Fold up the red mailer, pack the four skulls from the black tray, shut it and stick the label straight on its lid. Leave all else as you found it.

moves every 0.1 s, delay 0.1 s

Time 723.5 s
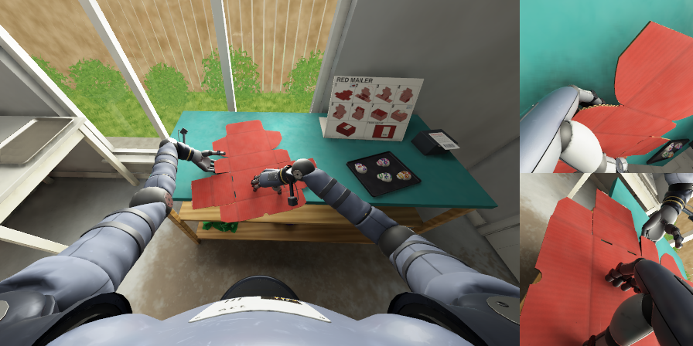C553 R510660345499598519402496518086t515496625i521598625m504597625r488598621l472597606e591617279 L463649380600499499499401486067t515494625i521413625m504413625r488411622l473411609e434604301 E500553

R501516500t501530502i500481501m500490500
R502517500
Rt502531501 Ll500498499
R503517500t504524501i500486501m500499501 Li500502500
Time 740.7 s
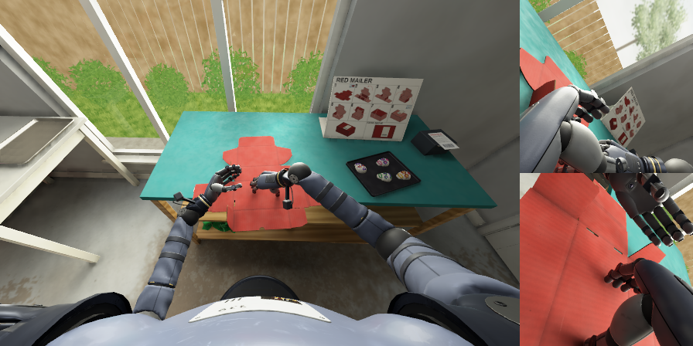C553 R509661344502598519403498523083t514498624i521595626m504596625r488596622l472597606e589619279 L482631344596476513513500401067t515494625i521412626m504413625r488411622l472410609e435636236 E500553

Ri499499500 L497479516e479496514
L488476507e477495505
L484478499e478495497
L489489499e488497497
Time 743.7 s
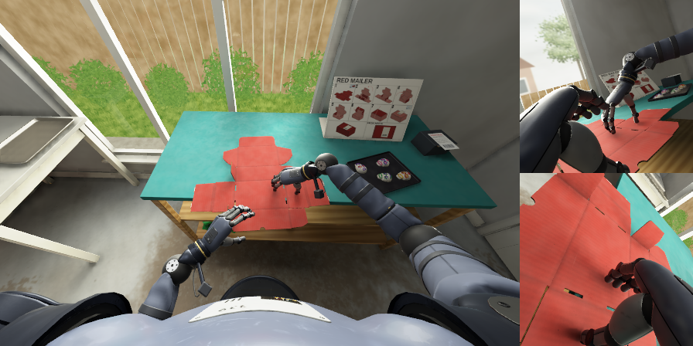C553 R532661348500599511401499515078t520503625i521596625m504596625r488596622l472597606e601612279 L493645300568561541468575442083t515502625i521405626m504404625r488404622l472403606e430623195 E500553

Rt489490498 L521548508508500512500e509511514
Rt488490498 L520544519506500509500e510516524
Rt487489497 L518534526504500506500e512517527
Rt486489497 L515520529e510515527
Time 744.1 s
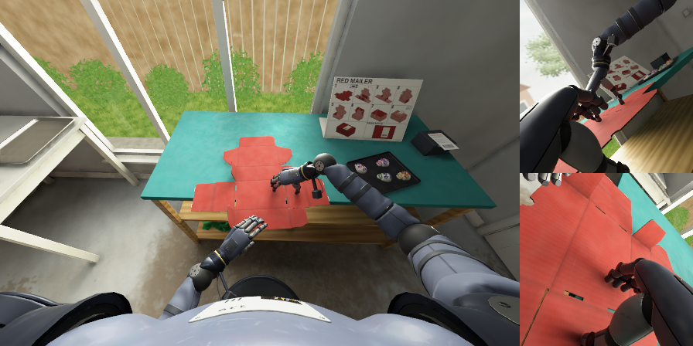C553 R531661348502599510401500516079t519501625i521595625m504596625r488596622l472597606e601612280 L502664302555566552455575452083t515502625i521405626m504404625r488404622l472403606e434627200 E500553

R508522501t490491497 L512508529
Rt503502501m500498501 L509501526
Rt505505502i499496501m500497501 L506498522
Rt506506502 L503498514
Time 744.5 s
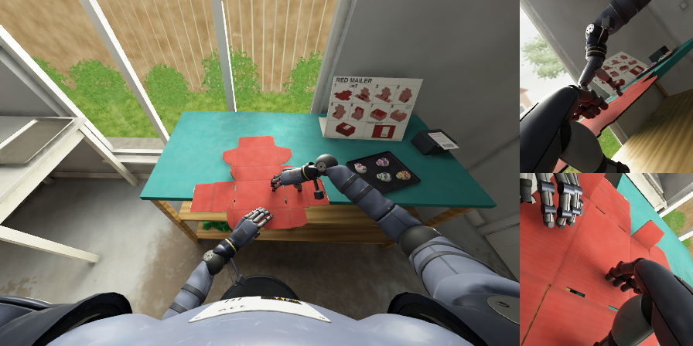C553 R531662348499599512401497514092t507491622i522599625m504598625r488596622l472597606e601612278 L507668313554566553453575454083t515502625i521405626m504404625r488404622l472403606e437632211 E500553

Rt508508502i499495501
Rt509509502m500497500
Rt510510503i498494502m500496501
Rt511512503i498493502
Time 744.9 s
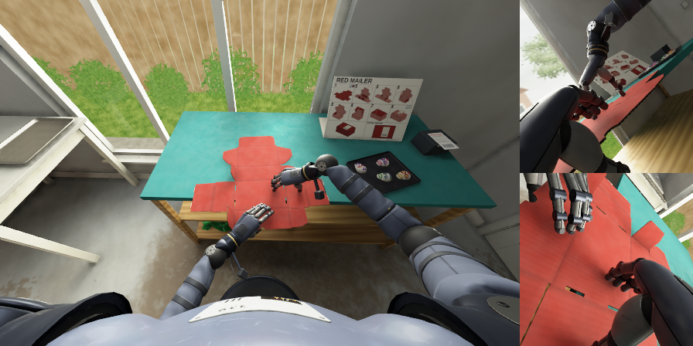C553 R532662348499599512401497514092t509491623i522599625m504598625r488596622l472597606e601612278 L507668316554566552453575454083t515502625i521405626m504404625r488404622l472403606e436633214 E500553

Rt511513503i498492502m500495501
Rt512514502i498491501 L501501503
Rt513515502m500494500 L502501503
Rt514516502i498490501
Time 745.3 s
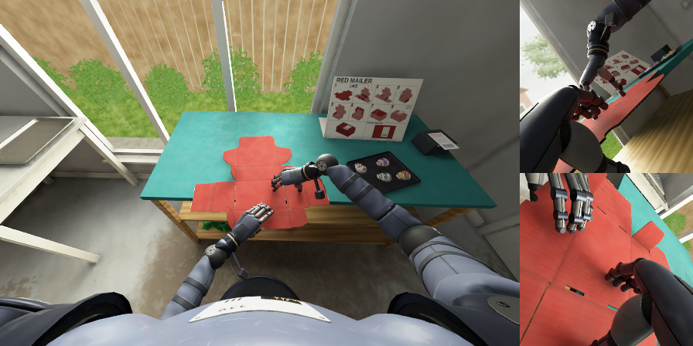C553 R532662348499599512401497513092t510492623i522599625m504598625r488596622l472597606e601612278 L507668316554566553453575454083t515502625i521405626m504404625r488404622l472403606e436633214 E500553

Rt514517502i498489501 Lt500500499
Rt514518502m500495501
Rt515519502i498487501
Rt515520502 L498503496t499500500
Rt515521502i499488502 L495506483
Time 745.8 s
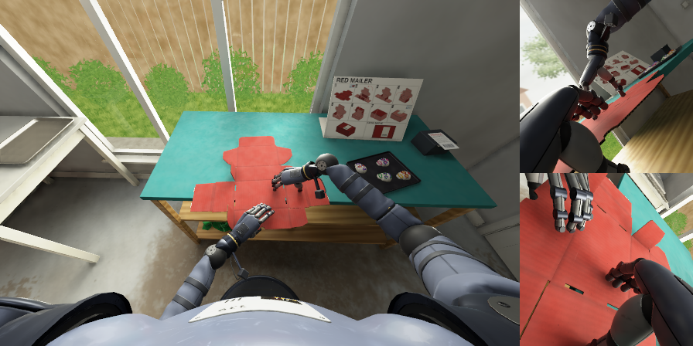C553 R532662349500599512401498513089t512493623i521598625m504596625r488596622l472597606e601612279 L508667316554566553453575454083t515502624i521405626m504404625r488404622l472403606e436633214 E500553

Ri499488502 L491501472
Rt515522502 L487491467499500500500t500500501e488484466
R502520498t515523501 L483477471497500497500e474482472
R501517498 L482460482494500493500e460482484
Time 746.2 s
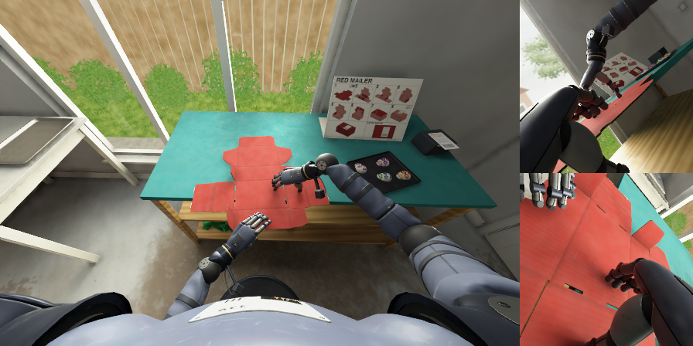C553 R532661349500599512401498513087t513494623i520597625m504595625r488596622l472597606e601612279 L503666304553567552453575453083t515502624i521405626m504404625r488404622l472403606e434628202 E500553

R501513497t515524501m500497501 L482453495491500489500e451484499
R501509497498502500500i500488501m500498500 L479456505489501485500e451487512
R500507497498503501500m500501500 L475465516486501482500e459491520
R499507496499504501500i501493500m500503499 L472475526483501479500e470496525
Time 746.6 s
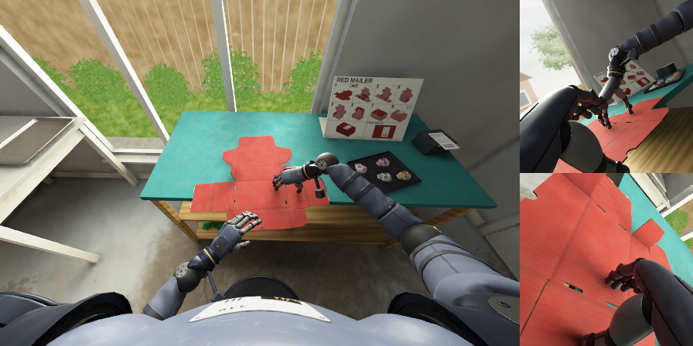C553 R533661348501599511401499514074t519502625i519592626m504592626r488596622l472597606e601611278 L495647298564563544464575444083t515502625i521405626m504404625r488404622l472403606e414621200 E500553

R498507496499505501500t506511500i501498500 L469481532482500477500e478500527
R498508496499505502500t504507501i501501500m500503500 L468483534482500476500e483500526
R498507496500505502500t503504501i501503500 L471485534481500477500e484499527
R498507495500505501500t502502501i501506500m500501500 L474488534479499479500
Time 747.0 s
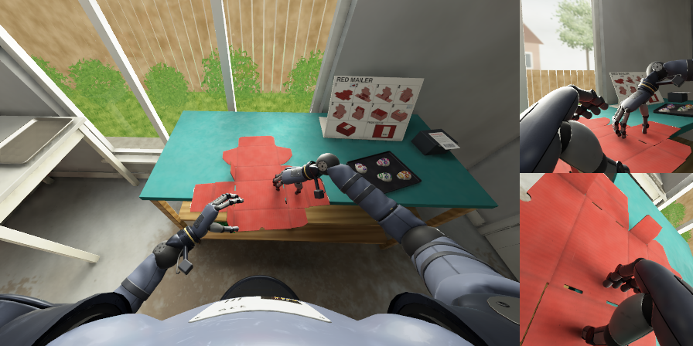C553 R533661347501599511402499520067t521509625i520587626m504595625r488596622l472597606e602612277 L482637310584547528488565425083t515502625i521405626m504404625r488404622l472403606e402619211 E500553

R496504495t502499500i500507499 L479492536477497483500t500498500i500501500m500501500r500501500l500501500
R492499496t503497500i500506499 L486495537475495487500t501486501i500507501m500504500
R483497498501500502500t502495499 L491498536473494490500t500499500i500501500m500501500r500502500e470479545
R473497499503498501500t497493499i500502500 L493500536472493492500t501487500i500507500m500505500
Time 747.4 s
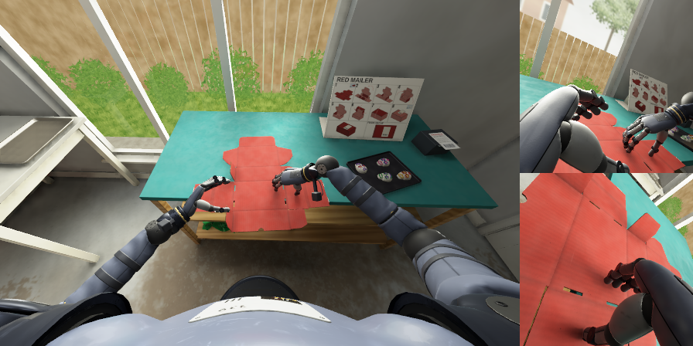C553 R531660346502599510403499524072t521508626i521594626m504596625r488596622l472597606e602612275 L473632326593531517506535407078t515499625i521406626m504405625r488404622l473405607e392616227 E500553

R470498499503497500500t495492499 L493500534474493493500t500505499i500499499m500501500r500502500l500501501
R472500499503497500500t495494499 L493501529477494494500t500495500i500502500m500503500
R476501499503498500500 L494501525480495494500t499506499i500497500m500499500r500502500l500503502
R481501498502498501500 L494500524481495495500i500499500l500502501
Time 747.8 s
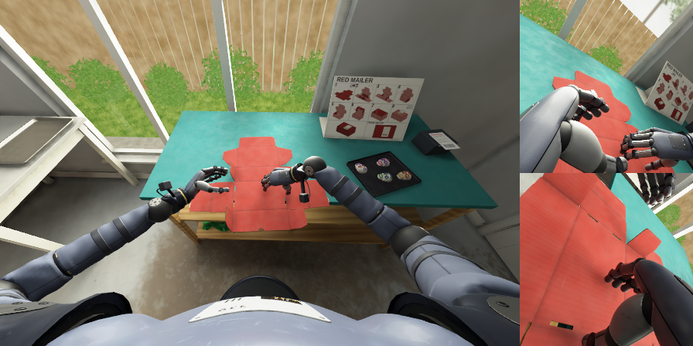C553 R519660345501599514402498520081t517500625i521596626m504596625r488596622l472597606e596615278 L471632340595526515517495402071t515495625i521409626m504409625r488406622l473405607e379600250 E500553

R485502498501498501500t499499500 L495500524480496495500m500499500
R488504500501499500500 L495500525480496495500m500501500r500501500
R491506500501499500500 L495501525481496495500m500501500
R496508499 L495501525481496496500
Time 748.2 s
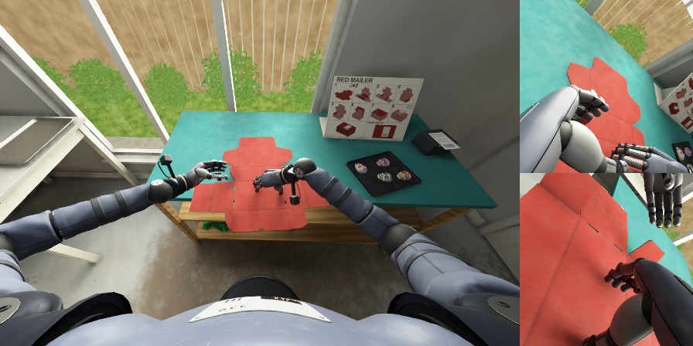C553 R512661345500599517402497517083t515498624i521596626m504596625r488596622l472597606e591616280 L468632351597521515522464409075t515498624i521408626m504408625r488408622l473407608e377584268 E500553

R500511499 L495501525480496496500t500499500i500501500m500501500r500501500l500501500
R502515500t501504501 L494501530477495494500t501495500
R503520500t501506501 L493502535473494493500t500498500m500502500r500502500
R503521500t502507501 L493502539472494493500t500494500i500502500m500502500
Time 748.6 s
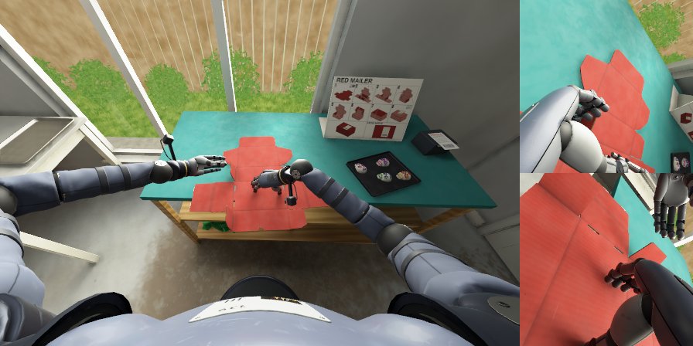C553 R510661346500598518401497517087t514493624i521595626m504596625r488596622l472597606e590617281 L466632364597517515523436427073t515497624i521409626m504409625r488409622l473408608e381568286 E500553

R504522500t502509502 L493502540471494493500t500501500r500502500l500501501
Rt503510502 L493503540471493493500t500501500i500502500e528497527
Rt503511502 L493502540471493492500t500501500m500501500r500502500l500502501e529510523
Rt504512502i501502500 L494504535474494493500i500501500m500501500e531517522
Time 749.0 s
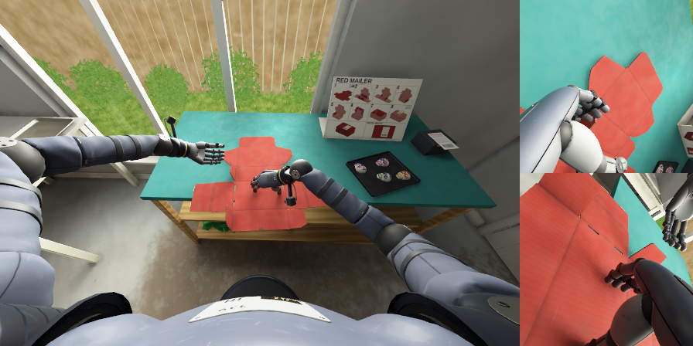C553 R510662347500598518401497517087t513493623i520595626m504596625r488596622l472597606e590617281 L462631380597513518519409463069t515495624i521411626m504411625r488410622l473408608e393561300 E500553

Rt504513502 L495503531478495494500i500501500e532520519
Rt504514502 L495503528481495495500e535522518
Rt505514502 L497503518488497497500
Rt505515502 L499503508495499499500
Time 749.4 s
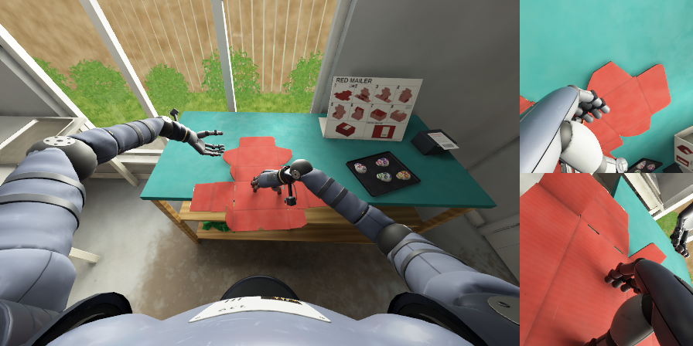C553 R510661347500598518401497517087t513494623i521596626m504596625r488596622l472597606e590617282 L460631393597510522511401498068t515494624i521412626m504412625r488412622l473410609e408570309 E500553

Rt505515502
Rt505516502
Rt505517502i501501500
Rt506517502
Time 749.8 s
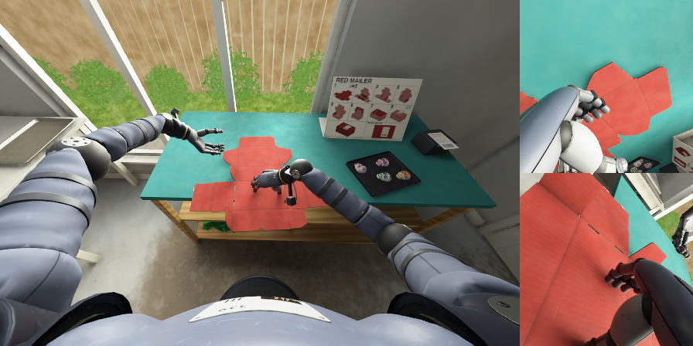C553 R510661347501598518401497517087t514494624i521596625m504596625r488596622l472597606e590617282 L460631394597510522510401502068t515494624i521412626m504412625r488412622l473410609e410571310 E500553

Rt506518502 L499503505
Rt506519502i501500500 L499504505
hold
Rt506520502
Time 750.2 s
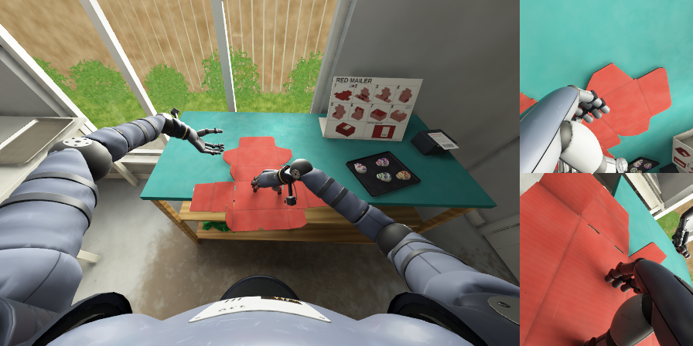C553 R510661347501598518401498517086t514495624i521597625m504596625r488596622l472597606e590617282 L459631395597510522510401502068t515494624i521412626m504412625r488412622l473410609e411571310 E500553

Ri501499500 L499503504
Rt506521502
Ri500498500
Rt506522502 Le498507497
Rt506523502 Le497512495
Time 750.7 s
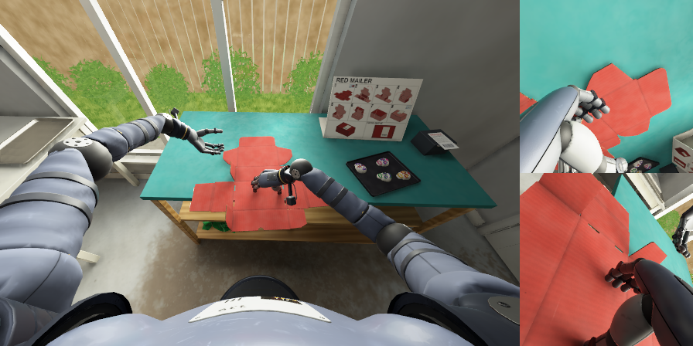C553 R510661347501598518401498517086t514495624i521597625m504596625r488596622l472597606e590617282 L459631395597510522510401502068t515494624i521412626m504412625r488412622l473410609e411571310 E500553

Rt507523502 Le497512495
Rt507524502i500497501 Le499512496
Rt507524501 Le500512496
Rt507524501i500496501 Le500512496
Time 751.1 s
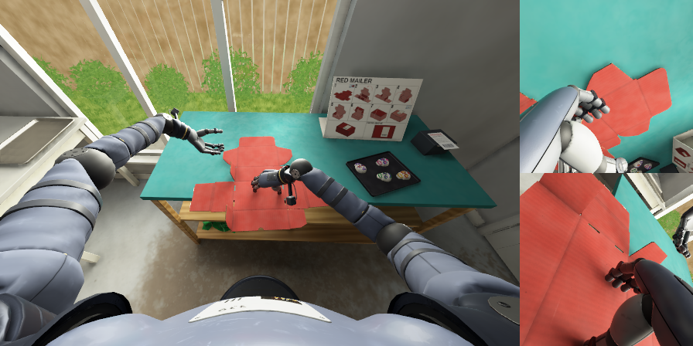C553 R511662347502598518401498517086t515495624i521598625m504596625r488596622l472597606e590617282 L459631395597510522510401502068t515494624i521412626m504412625r488412622l473410609e410577308 E500553

Rt507525501 Le501513496
Ri500495501 Le502513496
L500503504e503512497
Rt507525501i500494501 Le504512497
